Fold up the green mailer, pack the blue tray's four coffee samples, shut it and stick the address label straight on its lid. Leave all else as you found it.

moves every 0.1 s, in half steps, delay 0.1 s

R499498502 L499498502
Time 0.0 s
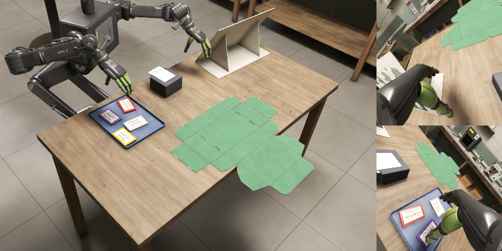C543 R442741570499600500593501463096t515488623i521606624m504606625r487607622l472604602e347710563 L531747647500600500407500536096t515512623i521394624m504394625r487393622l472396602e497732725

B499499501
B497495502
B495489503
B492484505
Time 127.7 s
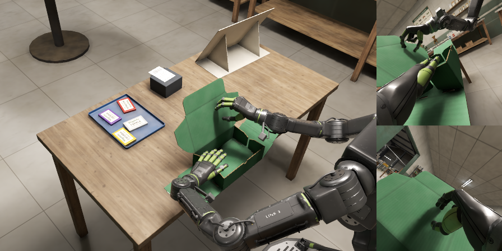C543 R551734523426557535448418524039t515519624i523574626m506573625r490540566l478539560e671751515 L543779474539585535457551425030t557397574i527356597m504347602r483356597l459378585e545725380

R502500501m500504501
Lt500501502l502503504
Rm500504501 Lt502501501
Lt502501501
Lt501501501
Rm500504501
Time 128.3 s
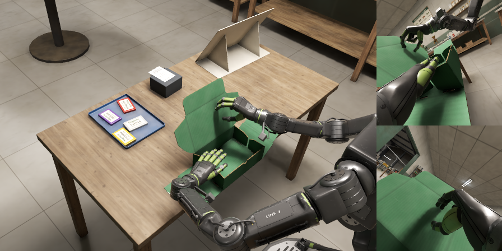C543 R551734523426557535448418524040t515519624i523574626m506574625r490540566l478539560e671751515 L543779474539585535457551425029t554396575i527356597m504347602r483356597l460377585e545725380

R505498497 Ll502504505
R524494476e513502504
R544492453m500504501e527508500 Lt501501501
R555492444e530516491
R556492442
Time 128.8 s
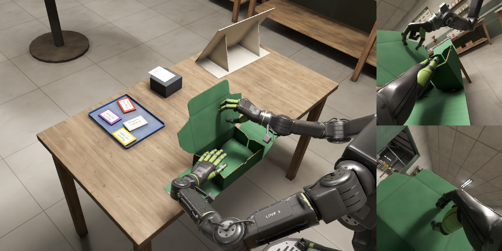C543 R556734518426557535448418524041t515519624i523574626m506577626r490540566l478539560e674752515 L543779474539585535457551425029t553396575i527356597m504347602r483356597l461378586e545725380

R556492442m500498500 Lt502501501
R553492445m500497500 Ll500503503
R534494467m500497499 Ll499502503
Lt504502501
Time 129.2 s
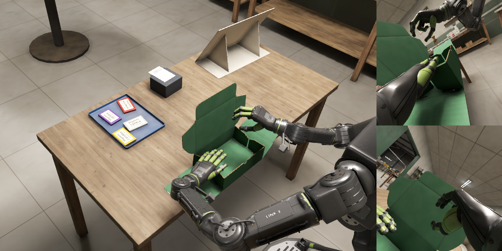C543 R568732505426557535448418524041t515519624i523574626m506576626r490540566l478539560e680756512 L544779474539585535457551425029t554396574i527356597m504347602r483356597l461378586e545725380

hold
Lt504502501l500505505
Ll500506506
R508498502502498501500t500499500i500502500m500501500 Ll500504504
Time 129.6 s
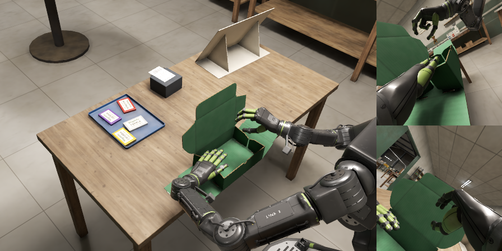C543 R569732504426558535448418524040t515519624i523574626m506574625r490540566l478539560e681756511 L544779474539585536457551426030t556396574i527356597m504347602r483356597l460377585e545725380

R540504521512484502500 Ll500502502
R575512540522468503500 Lt502502501l500501501
R595510553523462499500 Ll500501501
R596504553521460494500 Lt502502501
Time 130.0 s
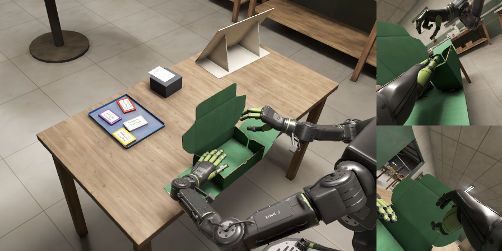C543 R574733506423555532447417515042t515519624i523576626m506575625r490540566l478539560e694752519 L544779474539585535457551425029t557396574i527356597m504347602r483356597l460379586e545725380

R591496552517464486500e625370577 Lt502502502
R589496551512468481500e609348566
R588506548504474474500e596352541
R589518545497478470500e581370515 Lt502502502
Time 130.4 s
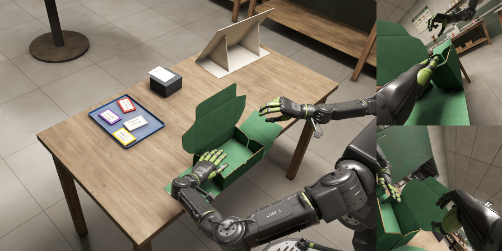C543 R596733518420558517440421485042t515518624i523576626m506575625r490540566l478539560e721726536 L544779474539585534457550425029t555396574i527356597m504347602r483356597l460378586e545725380

R589526538491482468500e570392497
R587536536489486467500e559412487
R582544534487486467500e543442482 Lt502502502
R573554535489484469500
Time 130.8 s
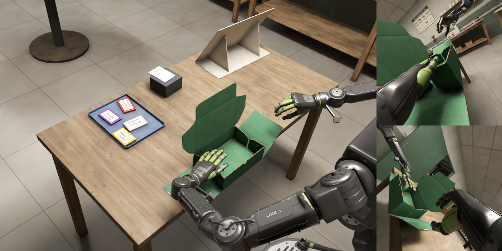C543 R616740526434575504426436479042t515518624i523576626m506575625r490540566l478539560e737702536 L544779474539585534457550425029t554396574i527356597m504347602r483356597l460378586e545725380

R552570541489478476500 Lt502502502
R526574550487472488500 Lt501502502
R495576555486468498500 Lt501501502
R474574555489470503500e424590520 Lt501501502
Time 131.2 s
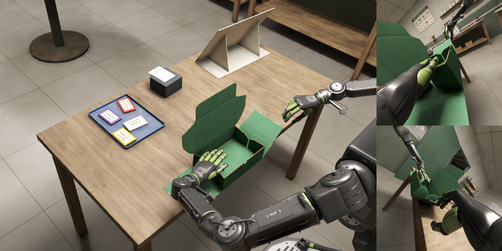C543 R628754535448584487420447472043t515518624i523576626m506575625r490540566l478539560e739702535 L544779474539585534457550425029t553396574i527356597m504347602r483356597l460378586e545725380

R458554533492476506500e427586511 Lt499501501
R452532506494484505500e439570502 Lt500502501
R448512479e457548497 Lt501502501
R454502465 Lt501501502
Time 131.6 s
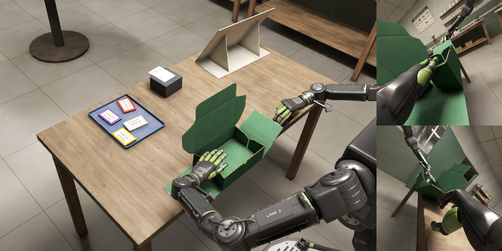C543 R620765542449581472429441461043t515518624i523576626m506575625r490540566l478539560e724720538 L544779474539585535457550425029t552395574i527356597m504347602r483356597l460378586e545725380

R473498473 Lt502501502
R491496489 Lt501501502
Lt498500502
Lt497500502
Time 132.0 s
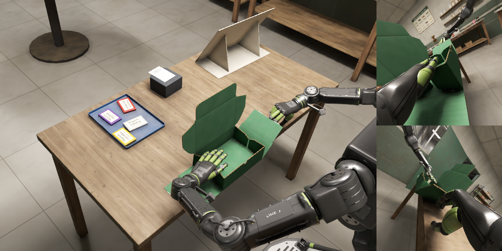C543 R614766537449581472429442461043t515518624i523576626m506575625r490540566l478539560e720723537 L544779474539585535457550425028t552395574i527356597m504347602r483356597l460378586e545725380

Lt498501502
Lt500501501
Lt500501502
R498500499 Lt499501502
hold
Lt500501502
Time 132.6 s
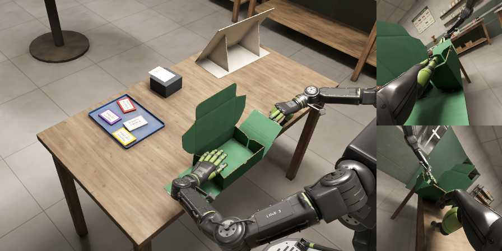C543 R614766537449581472429442461043t515518624i523576626m506575625r490540566l478539560e720723537 L544779474539585535457550425028t551395574i527356597m504347602r483356597l460378586e545725380

Lt500501502
Rm500501500
R494488494499498504500 Lt500501501
R482468484495496509500
R472456475491496516500e488524492 Lt500501501l501501502
R467456471488494519500e482542484 Lt499501502
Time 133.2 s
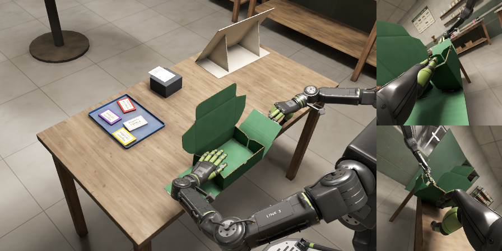C543 R612763536447579470431439461043t515518624i523576626m506576625r490540566l478539560e719724537 L544779474539585535457550425028t550395574i527356597m504347602r483356597l460378586e545725380

R464464468488492519500e472546483 Lt499500502
R460468467490492518500e466544483 Lt499500502l500502503
R456472465491492516500e461540484 Ll500502502
R457478463492492512500m500500501 Lt498501501l500501502
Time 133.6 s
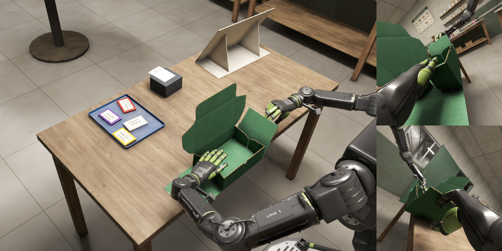C543 R605755530439569461441428463043t515518624i523576626m506576625r490540566l478539560e714733534 L544779474539585535457551425028t551395575i527356597m504347602r483356597l460376584e545725380

R455482463493492510500 Lt501502501l501503504
R454486460493492508500 Lt500501500
R464490468496494507500m501501500 Lt504502501
R484494484 Lt503501501
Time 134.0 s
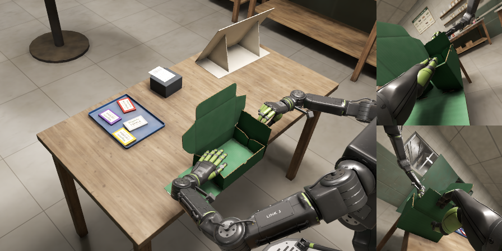C543 R594750521436560453451420464042t515518624i523575625m506576626r490540566l478539560e704739532 L544779474539585536457551425028t550395574i527356597m504347602r483356597l460375583e545725380

Rm500500499 Lt502501501l499504505
Ri501502500
Lt500501501
Ll500504505
R492500493503500497500i500502500 Lt500500501
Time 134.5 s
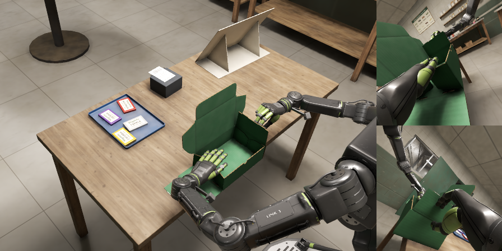C543 R592750519435559452453419464042t515518624i524575625m506576625r490540566l478539560e702740531 L544779474539585536457551426028t551395574i527356597m504347602r483356597l460375583e545725380

R478502483507498490500 Ll500505505
R468506475512496483500 Ll500505506
R465512477514496481500e467470525 Ll500504504
R467516479519494479500e462464528 Lt501501501
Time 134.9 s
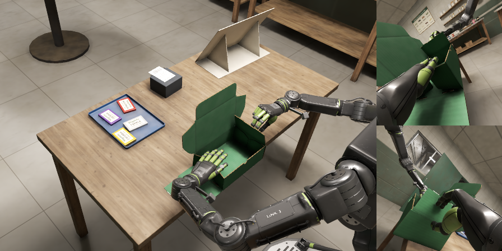C543 R588751516441566453448424460043t515518624i524576625m506576625r490540566l478539560e699738533 L544779474539585535457551426028t551394574i527356597m504347602r483356597l460377586e545725380

R467522483524492472500
R471526487527492467500 Lt502501500
R478530491532494464500
R485526495528498471500i500499500m500500501 Lt501501500
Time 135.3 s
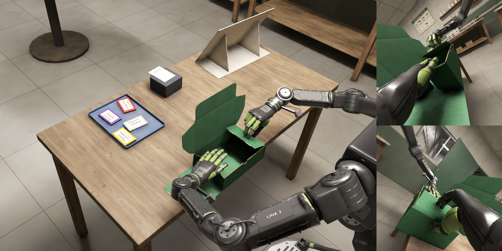C543 R582756513458583463438444446044t515518624i524577625m506576624r490540566l478539560e689729539 L544779474538585537456551426028t551395575i527356597m504347602r483356597l460377586e545725380

Lt500500501
Rt500505500i500498500r500500499 Lt499500500l500503502
Rt500509499i500497500m500498500r500500497l501500498 Ll500503502
Rl501500497 Lt501501500l500502501
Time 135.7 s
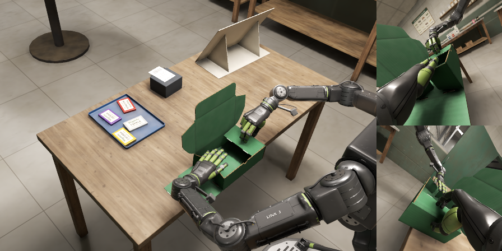C543 R581759513469591473432459439045t515517624i524576625m507576625r490540566l478539560e684723541 L544779474538585537456551426028t552395575i527356597m504347602r483356597l460377586e545725380

R499504497504500495500r500500497 Ll500501500
R497508497510500488500t500507499m499497499 Ll500501499
R495508496512500487500 Lt501500500l499500498
R497508497511500487500 Ll499500498
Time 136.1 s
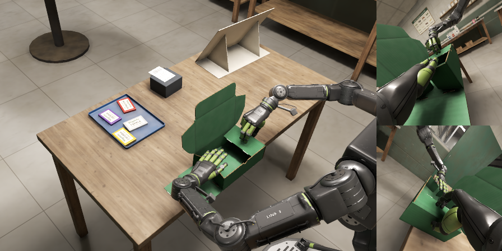C543 R581760513473593476430464438042t515519624i524575625m507576625r490540563l479539557e682721542 L544779474538585536456551426028t551395574i527356597m504347602r483356597l460377585e545725380

R499508497511500487500 Lt500500501l499500498
R499510497511500487500e482476505 Ll499500498
R499510497510500488500 Lt500501501l499500498
R500510500510500488500 Ll500500498
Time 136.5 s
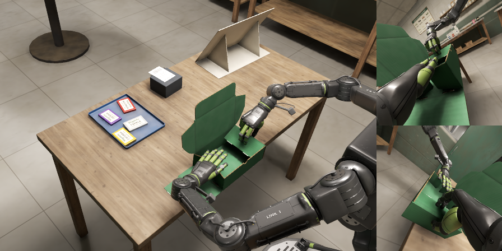C543 R581761513481597483428474436040t516520624i524574625m506575624r490540562l479539557e679716543 L544779474538585536456551426028t551394574i527356597m504347602r483356597l459375582e545725380

R502510501509500490500 Ll500500498
R502508501507500490500 Lt499500501l500499497
R504508501507500490500t499502500i499499500r500501500 Ll499499497
R504508501507500492500 Lt499500502l499499496
